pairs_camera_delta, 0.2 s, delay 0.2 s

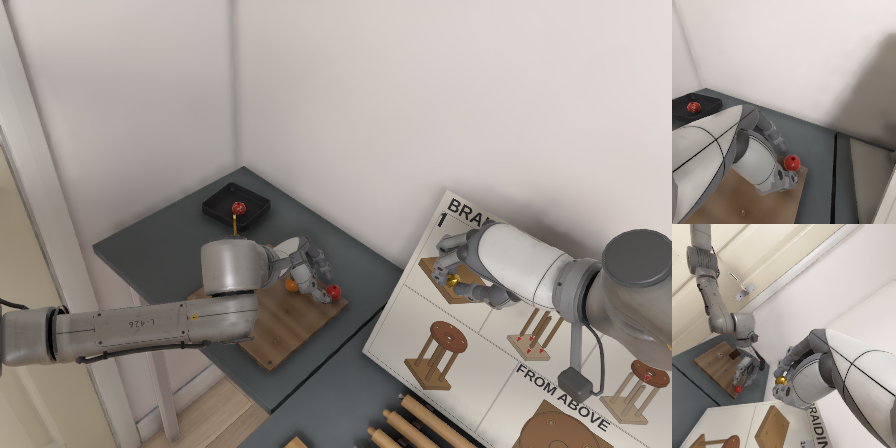R 146 70 645, -26 28 93, -69 -72 3, 8, tips 17 39 134, 26 64 135, 7 63 135, -11 47 60. L -17 106 924, 56 62 55, -2 67 -74, 21, tips 14 -25 134, 17 -77 135, 7 -47 80, -11 -43 71. Base. Camera 737, 10 -74 -67

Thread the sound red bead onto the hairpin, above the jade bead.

R: position x=+0 y=+0 z=+0 grip=-8 thumb thumb_x=+0 thumb_y=+8 thumb_z=-3 index index_x=-1 index_y=-5 index_z=-2 middle middle_x=+0 middle_y=-2 middle_z=-1 ring ring_x=+0 ring_y=+0 ring_z=+0 | L: position x=+9 y=+11 z=+10 rotation rx=+0.1 ry=-0.1 rz=+0.0 grip=+1 thumb thumb_x=+0 thumb_y=+0 thumb_z=+0 index index_x=+0 index_y=+0 index_z=+0 middle middle_x=+0 middle_y=+0 middle_z=+1 ring ring_x=+0 ring_y=+0 ring_z=+0 | base forward=+0 left=+0 turn_left=+0.0
